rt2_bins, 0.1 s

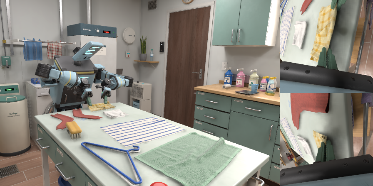R 550 -86 886, 68 -4 -73, -73 0 -68, 3. L 552 48 886, 62 -40 -67, -73 2 -68, 4. Base. Camera 1949 -785 1300, -74 64 -20, 65 76 3

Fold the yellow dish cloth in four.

0 129 128 129 128 128 128 203 129 128 128 128 128 128 205 128 128 128
